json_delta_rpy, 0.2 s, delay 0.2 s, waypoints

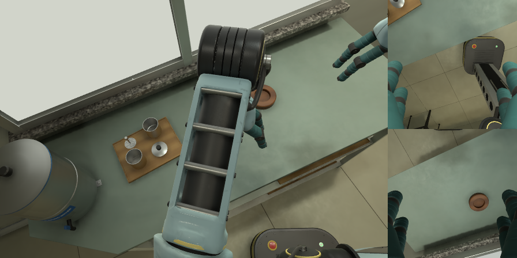R 473 38 420, 0 0 -100, 0 100 0, 112, tips 19 -66 131, 19 66 131, -19 66 131, -19 -66 131. L 325 361 426, 0 0 -100, 0 -100 0, 112, tips 19 66 131, 19 -66 131, -19 -66 131, -19 66 131. Base. Camera 127 386 864, 44 8 -89, -1 -99 -10

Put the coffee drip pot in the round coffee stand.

{"right": {"position": {"x": 1.6, "y": -0.2, "z": 0.5}, "rotation": {"roll": 0.1, "pitch": 0.0, "yaw": 0.0}, "ring": {"ring_x": 0.0, "ring_y": 0.1, "ring_z": 0.0}}, "left": {"position": {"x": 0.7, "y": -0.2, "z": -0.2}, "rotation": {"roll": 0.1, "pitch": 0.0, "yaw": 0.0}}, "base": {"forward": 33.8, "left": 97.5, "turn_left": -13.4}}
